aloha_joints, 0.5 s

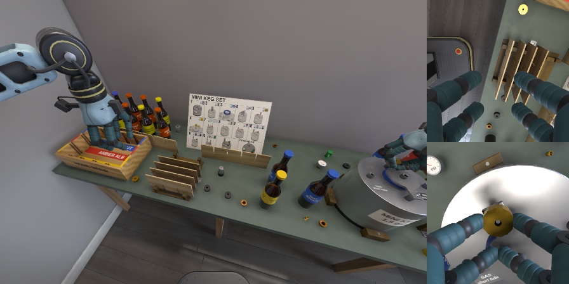R joints 107 74 -111 55 -84 89 -72, 445 -625 953, 0 1 -100, -62 -78 0, 23, tips 18 -19 131, 19 20 131, -19 6 127, -19 -6 127. L joints 122 60 -104 107 -71 99 46, 438 262 1072, 0 0 -100, 100 0 0, 30, tips 18 23 131, 19 -23 131, -19 -23 131, -19 23 131. Torso joints 667. Base. Head 0 45. Camera 134 -2 1370, 71 0 -71, 0 -100 0
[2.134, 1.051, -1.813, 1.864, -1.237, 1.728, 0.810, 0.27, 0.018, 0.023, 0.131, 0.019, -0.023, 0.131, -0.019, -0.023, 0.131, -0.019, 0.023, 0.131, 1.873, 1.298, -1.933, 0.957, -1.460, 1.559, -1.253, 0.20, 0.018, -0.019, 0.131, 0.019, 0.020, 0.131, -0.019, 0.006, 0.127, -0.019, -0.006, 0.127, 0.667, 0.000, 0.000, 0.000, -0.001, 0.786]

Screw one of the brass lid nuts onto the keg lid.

[2.133, 1.051, -1.813, 1.864, -1.238, 1.727, 0.809, 0.28, 0.018, 0.023, 0.131, 0.019, -0.023, 0.131, -0.019, -0.023, 0.131, -0.019, 0.023, 0.131, 1.889, 1.228, -2.005, 0.895, -1.399, 1.532, -0.273, 0.07, 0.019, -0.009, 0.127, 0.019, 0.003, 0.125, -0.019, 0.002, 0.124, -0.019, -0.001, 0.125, 0.668, 0.000, 0.000, 0.000, -0.001, 0.786]
